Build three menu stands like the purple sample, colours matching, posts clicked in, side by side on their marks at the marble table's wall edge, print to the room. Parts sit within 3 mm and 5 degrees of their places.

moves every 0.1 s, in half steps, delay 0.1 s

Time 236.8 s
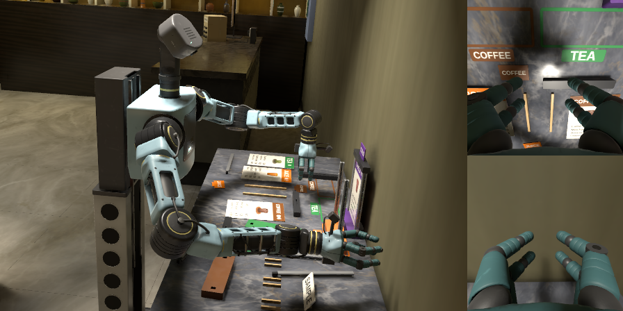C519 R597652519599503488488499401033t518475630i519525631m481525631r481475631e472634498 L579669685500600499489499401063t519540624i519460624m481460623r481540623e511625718

hold
hold
hold
hold
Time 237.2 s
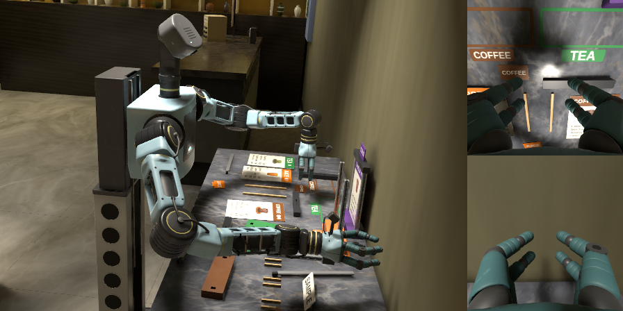C519 R597652518599503488488499401033t518475630i519525631m481525631r481475631e472634498 L579669683500600500489500401063t519540624i519460624m481460623r481540623e511625718

Lt500501501i500499501m500499501r500501501
Lt500506504i500494504m500494504r500506504
Lt500512507i500485507m500485507r500515507
Lt500519507i500481507m500479507r500521507
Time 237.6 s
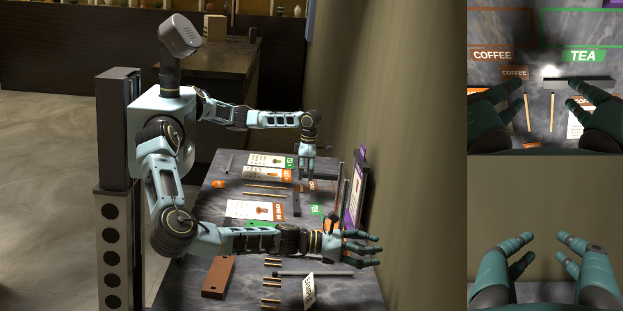C519 R597652518599503488488499401033t518475630i519525631m481525631r481475631e472634498 L579669683500600500489500401070t519543626i519457626m481457626r481543626e511625718

Lt500520503i500480504m500480504r500520504
Li500486501
Lr500507500
hold
